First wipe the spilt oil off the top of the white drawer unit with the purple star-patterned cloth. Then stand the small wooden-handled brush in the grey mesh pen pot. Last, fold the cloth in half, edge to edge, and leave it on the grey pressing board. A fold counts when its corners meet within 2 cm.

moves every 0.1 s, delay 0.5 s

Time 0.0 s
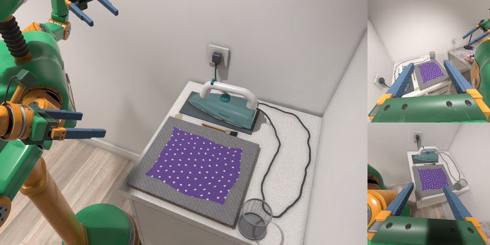C547 R450622365558562553574488433080e406632318 L441609460571523434432499427080e383644505

hold
R500503500 L500503500
R500509500e500509500 L500509500e500509500
R500517500e500517500 L500517500e500517500
R500523500e500523501 L500524500e500524499
R500525500e499525501 L500525500e501525498
R500523500e499522500 L500522500e500522499
R500520500e500519500 L499520500e500519500
R499519500e500519500 L499520500e500519500
R499518500e500518500 L500518500e500518501
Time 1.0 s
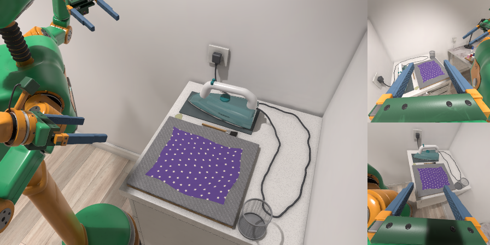C547 R450627365558562553574488433080e405636318 L441614460571523434432499427080e384648505

R500514500e501513498 L500513500e499512504
hold
hold
hold
hold
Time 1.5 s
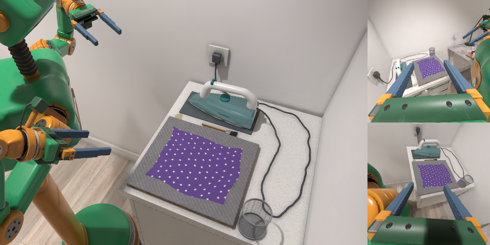C547 R450639365558562552574488433080e405648319 L441626460571523434432499427080e384660504

hold
R519501492501507501470 L515511498502498503472
R538502484501514502460 L530522495504496506460
R546503482501517502461 L536526493505495507465
R548505484501517501500 L536525492505495506500
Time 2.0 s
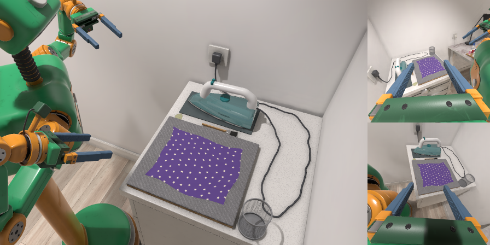C547 R450641365558562553574488433080e405652318 L441628460571523434432499427080e384663505

R548507489501516501500 L533524491505495505500
R548509493501515500500 L530524489504495505500
R547511497501514500500 L528524488503496505500
R546514500501513500500 L526524486503496505500
R544519505500513500500 L523525484504496504500
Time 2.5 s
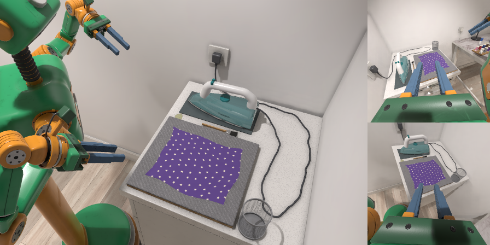C547 R466642359564564542560492421028e407649317 L453637458572533439436497423033e383660506

R541522509500513500500 L520524482504496504500
R537525512501512499500 L517525481503496504500
R535527514501512499500 L515526481503496504500
R530530516501513500500 L512528479503496505500
R526534517501514500500 L510530478504496505500
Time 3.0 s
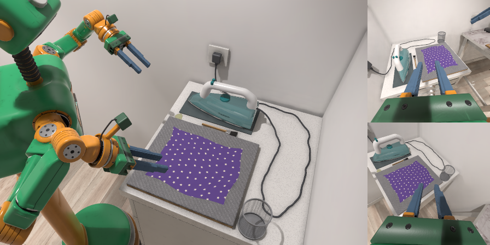C547 R492649357570566526539495408028e416641315 L470650452573544447442497418033e394657507

R519538517502515501500 L507532477504496506500
R513540517502516501500 L505535476504495507500
R510538514501517501500 L508536476505495507500
R510535510501517501500e532516525 L513535478505495507500
R511532506502517502500e526515525 L518534480505495507500
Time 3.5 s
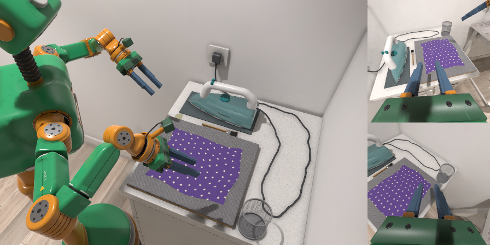C547 R512665364573567510517496401028e436638318 L479665441572554456449497414033e409662501

R511526504502516502500 L520531482504495506500
R506516502501510501500 L512519489503497504500
R500505501 L502506496
L497500500
R497499501
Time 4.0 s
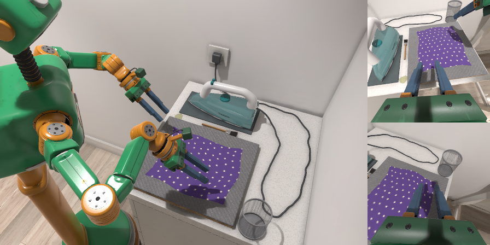C547 R520685371571569489486499401028e456647329 L486684429567567468458499409033e421668488

hold
hold
R506508500 L506509499
R511516500 L510518498
R513519500 L512521498
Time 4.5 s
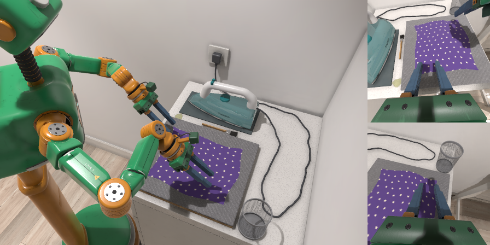C547 R522691372568571482475500403028e462651335 L491691425565571473461500408033e427670480

R512518500 L511521499
R509517501 L509518499
R505515500 L505517499
R502514500 L502515500
R499512500 L499512500
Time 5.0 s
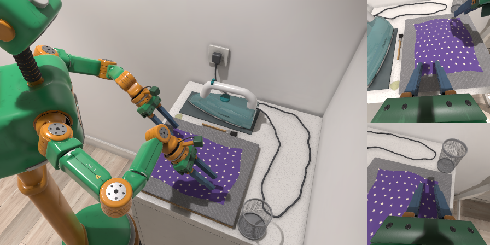C547 R526696372568571482475500403028e462652336 L494696424565571473461500408033e426671479

R498506501 L498507501
hold
L499503501500500500500
R500500501
hold
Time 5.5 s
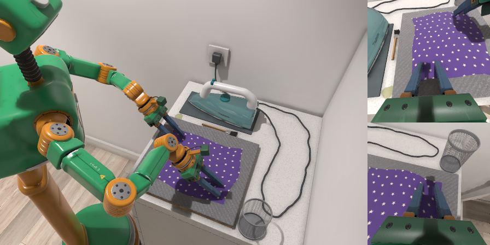C547 R530705371568571482475500403028e463656338 L498706424565571473461500408033e426674477

R499500501500501500500
R499502500
R500503500
hold
hold
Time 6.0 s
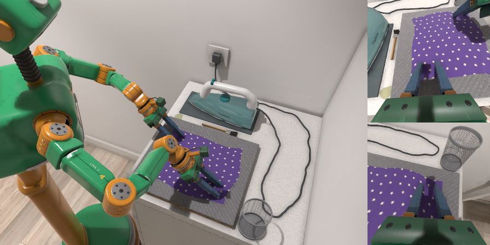C547 R530706372568571482475500403028e463656338 L498706424566570472461500408033e425675477

R500503501500500500494 L499503500501500501491
R500503502500500500490 L499503499501500501490
R500503502 L498503499500500501490
R501503502500500501492 L499503499500500501490
R501503503 L499503499
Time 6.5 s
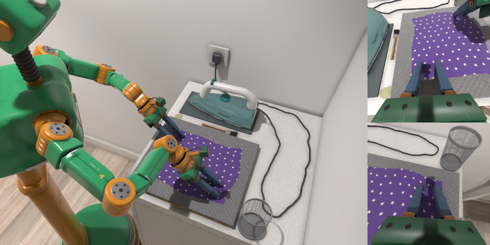C547 R530706372569570482474500403028e463657339 L498706424566570472461500408033e425675477

R501503502500499501495 L499503499501500501494
R501503502500499501495 L499503499500500501494
R501503502 L499503499
R501503503 L499503498
R501503503 L498503497
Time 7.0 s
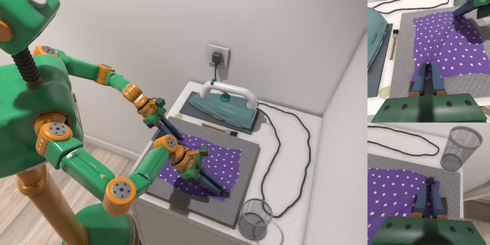C547 R530706372569570481474500404010e464657339 L498706423566570472461500408013e425675476

R501503502501500500490
R501502502 L498502498
R501497502 L498497498
R500492501 L499492499
R499492500 L499492499
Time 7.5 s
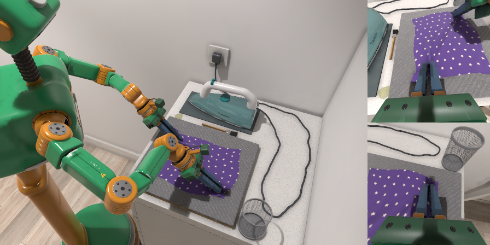C547 R530706373569570481474500403006e464657340 L498706423566570472461500408007e425675476

L497496500
hold
hold
hold
hold
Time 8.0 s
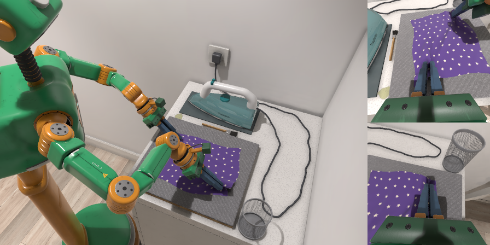C547 R531704374568571482474501403001e464657340 L498705422565571472461500408007e426675476

hold
R498499501
hold
hold
hold
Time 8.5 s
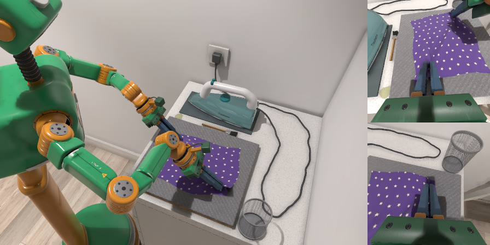C547 R531704374568571482474501403001e464656340 L497704422565571472461500408007e426675476

hold
R492500517500499501500 L498500518500502500500
R485500534 L496500536501504500500
R482500542500499502500 L495499545500505500500
R482500541500499502500e512504529 L495500545500506500500
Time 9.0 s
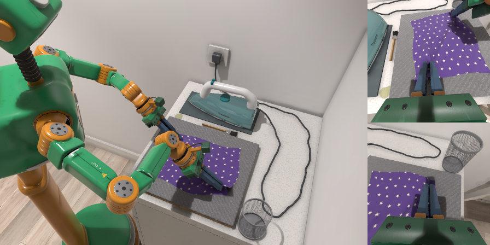C547 R531704374568571482474501403001e464656340 L497704422565571472461500408007e426675476

R483501539500498502500 L496500543501506500500
R484501537e509501530 L496500541501505500500
R484501534501499502500e509494529 L496501539500504500500
R486500529501499502500e507492525 L496502536500504500500
R490500522e505492520 L496509524
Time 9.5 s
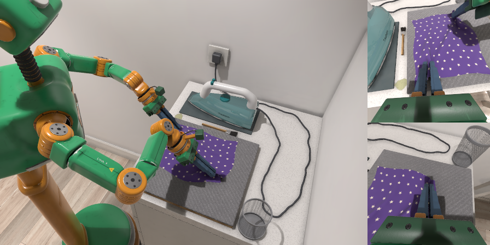C547 R525704388567572483475500403001e468659348 L496704436563570468455499411007e420673485

R492500515e503495514 L497515511501501500500
R495500509e502495510 L497519504
R497500504 L496519502
R498500502 L492513500
Re501496501 L489508498
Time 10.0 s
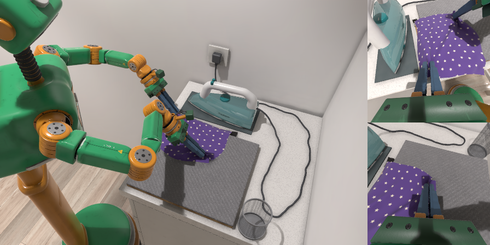C547 R517704406566574484477500403001e473658363 L494704457561570462447499415007e411667497

L501509493
L515509490
L522509490
L522509494
L509509503
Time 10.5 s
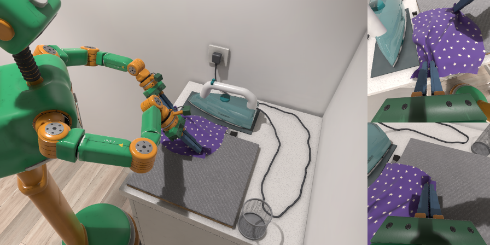C547 R515704410566574485477500403001e474656368 L492711459562569462447501415007e407669497

L494509511
R501501502 L482509515
L475509514
L479509505
R498499502 L490509494
